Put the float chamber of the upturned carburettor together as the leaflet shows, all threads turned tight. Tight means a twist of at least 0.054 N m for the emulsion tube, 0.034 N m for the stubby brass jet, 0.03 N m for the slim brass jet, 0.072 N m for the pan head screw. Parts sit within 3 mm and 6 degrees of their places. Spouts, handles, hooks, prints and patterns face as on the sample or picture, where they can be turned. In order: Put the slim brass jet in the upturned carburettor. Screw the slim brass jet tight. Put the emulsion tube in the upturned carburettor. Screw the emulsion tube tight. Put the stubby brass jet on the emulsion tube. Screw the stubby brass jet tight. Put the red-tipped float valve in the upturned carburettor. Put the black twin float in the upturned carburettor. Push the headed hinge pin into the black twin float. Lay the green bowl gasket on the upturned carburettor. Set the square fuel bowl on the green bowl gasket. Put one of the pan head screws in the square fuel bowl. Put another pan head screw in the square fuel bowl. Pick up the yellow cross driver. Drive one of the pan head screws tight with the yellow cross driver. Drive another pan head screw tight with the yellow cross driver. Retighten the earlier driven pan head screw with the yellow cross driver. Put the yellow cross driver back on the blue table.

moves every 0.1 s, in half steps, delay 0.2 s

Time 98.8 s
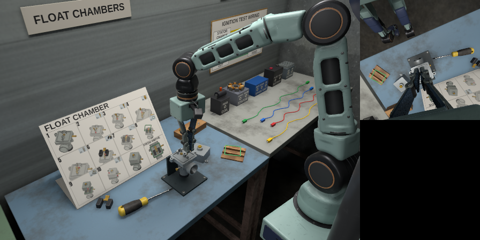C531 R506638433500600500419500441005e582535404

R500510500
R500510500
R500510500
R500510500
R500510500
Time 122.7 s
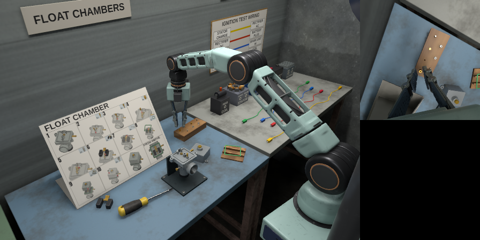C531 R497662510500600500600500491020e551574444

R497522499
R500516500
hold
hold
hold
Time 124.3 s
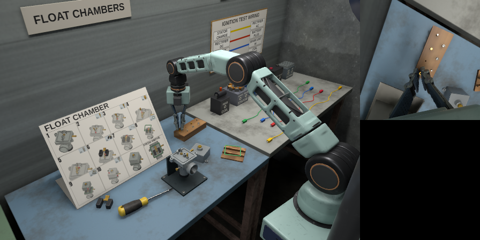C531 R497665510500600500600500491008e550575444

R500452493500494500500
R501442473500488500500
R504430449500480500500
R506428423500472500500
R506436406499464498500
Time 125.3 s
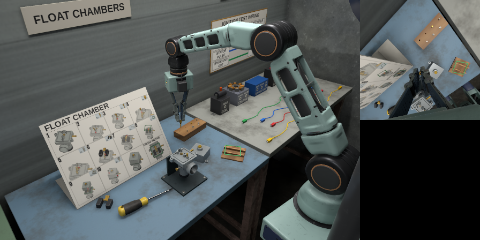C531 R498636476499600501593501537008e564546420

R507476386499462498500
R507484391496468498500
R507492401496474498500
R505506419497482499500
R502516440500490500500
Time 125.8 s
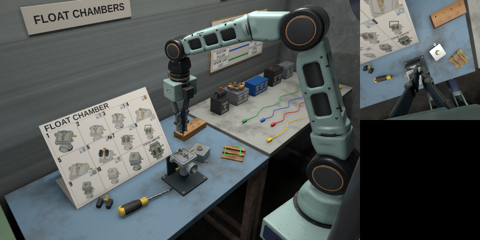C531 R501630446500600500576500565008e574537404

R502524467
R500526490
R500518500
hold
hold
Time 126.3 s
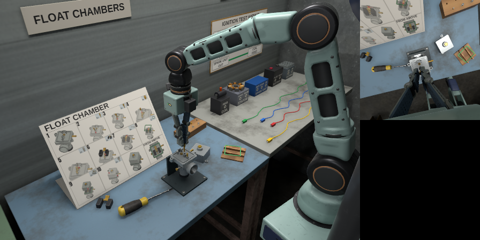C531 R501636438500600500573500569008e575536402

hold
R502502499
R502504499
R502506499
R500508500
R500510500
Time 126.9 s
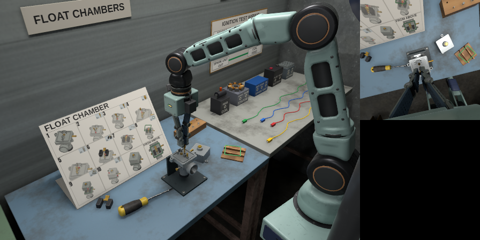C531 R501636438500600500573500569008e575536401

R500512500
R500512500
R500510500
R500510500
R500510500
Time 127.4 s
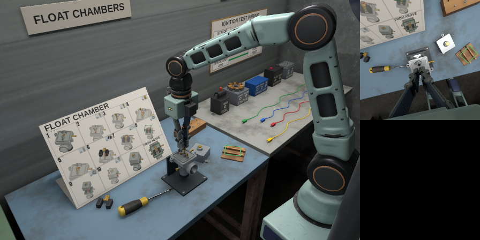C531 R501639438500600500573500569008e574536402

R500512500
R500512500
R500510500
R500508500
R500500500
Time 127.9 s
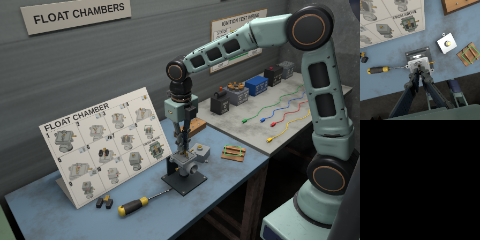C531 R501642438500600500573500569008e573537403

hold
hold
hold
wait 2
R503500501500538500500
R505500504500574500500
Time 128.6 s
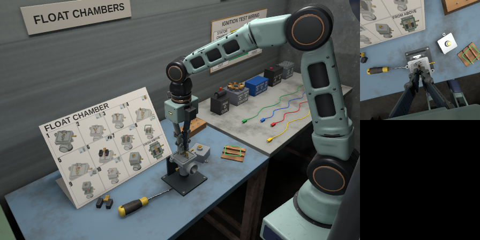C531 R501642438500600500573500569008e573537403

R507500503500588500500
R507500503500586500500
R506500501500572500500
R504500499500550500510
R501500502500514500508
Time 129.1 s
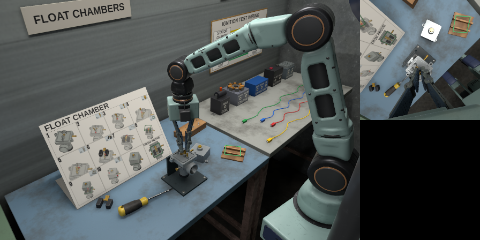C531 R502642438500600500600500503008e573536401

R499500503500478500500
R494500502500438500500
R492500498500408500500
R493500497500396500500
R495500496500396500500
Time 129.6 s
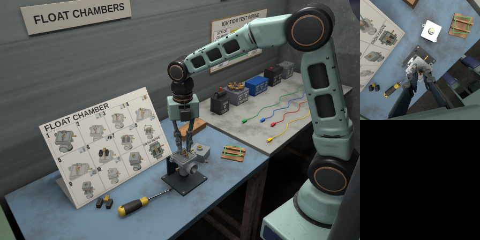C531 R502642438500600500594500535016e573537402

R494500495498394501500
R495500493498394501500
R497500492500394500500
R497500492500398500500
R498500494500420500500
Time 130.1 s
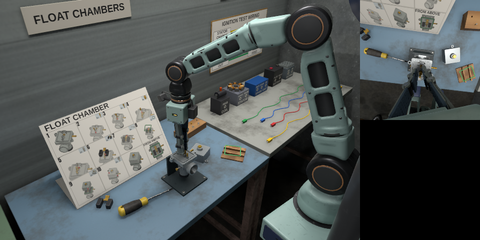C531 R500642437500600500522500598016e574537404

R501500497500452500484
R502500499500490500500
R501500502500526500500
R501500504500566500500
R500500507500596500500
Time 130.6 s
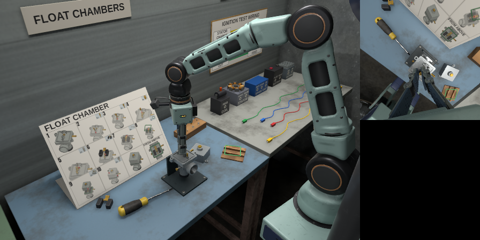C531 R500642436500600500491500600009e574537405

R503500508500608500500
R505500507500612500500
R506500505502612499500
R508500504502612499500
R508500504500612500500
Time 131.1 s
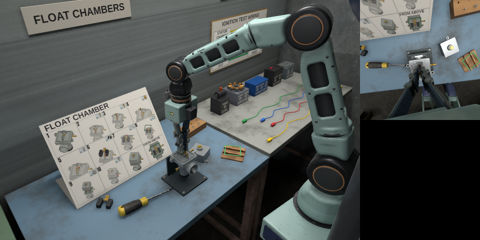C531 R501642438500600500578500562009e573537403

R508500502500608500500
R507500500502592499500
R506500501501566497510
R503500501499522498507
R498500501500478500500
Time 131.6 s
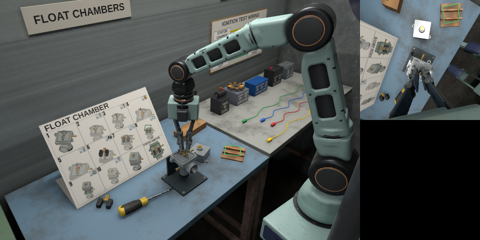C531 R503642439500600500598500479011e573536400

R496500501500432500500
R492500498500400500500
R492500498500386500500
R492500496500384500500
R494500495498384501500
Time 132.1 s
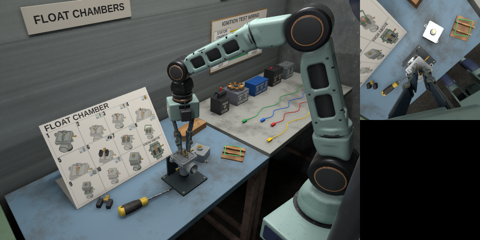C531 R502642438500600500591500542016e573537402

R494500492498384501500
R497498492500384500500
R497500492500390500500
R498500494500412500500
R501500497500444500484
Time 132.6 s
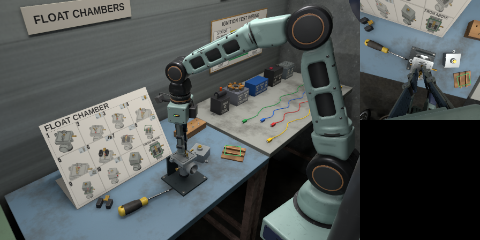C531 R500642436500600500506500600016e574537404

R502500499500486500500
R501500502500526500500
R501500504500566500500
R500500507500598500500
R503500508500610500500
